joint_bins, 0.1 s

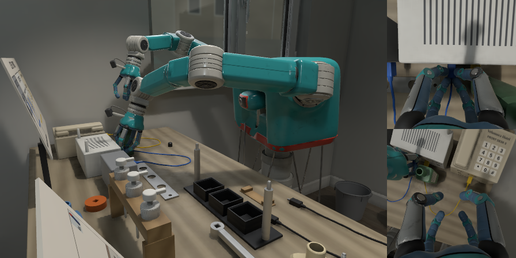R joints 117 50 -98 78 115 -64 145, 601 -138 198, 27 21 -94, -9 -97 -24, 45, tips 0 -29 123, 29 0 124, 0 29 123, -29 0 123. L joints 105 24 -97 68 -95 70 43, 612 58 49, 37 12 -92, 85 -44 28, 13, tips 0 15 122, 16 0 123, 0 -11 122, -11 0 123. Torso joints 299. Base. Camera 551 941 351, -20 -94 -27, -98 21 -1

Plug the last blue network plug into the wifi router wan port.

128 128 128 128 128 128 128 91 128 128 128 128 128 128 128 128 128 128 128 128 128 128 128 128 128 128 128 0 128 129 129 129 128 129 128 128 129 127 128 129 128 128 128 128
